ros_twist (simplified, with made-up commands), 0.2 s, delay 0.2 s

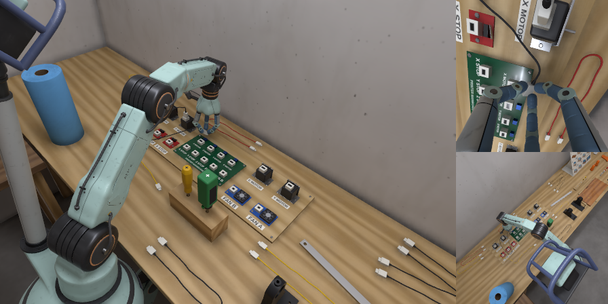R 538 176 915, -11 4 -99, 96 -26 -12, 14, tips 0 -17 147, 10 7 146, -13 8 147. Base. Camera -105 -507 1679, 55 48 -69, 68 -73 4

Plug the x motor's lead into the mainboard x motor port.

twist: {linear: {x: -0.172, y: 0.017, z: 0.008}, angular: {x: -0.12, y: -0.02, z: -0.34}}
gripper: {position: 0.000}
thumb: {thumb_x: 0.000, thumb_y: 0.000, thumb_z: 0.000}
index: {index_x: 0.000, index_y: 0.000, index_z: 0.000}
middle: {middle_x: 0.000, middle_y: 0.000, middle_z: 0.000}
cmd_vel: {linear: {x: 0.000, y: 0.000}, angular: {z: 0.00}}
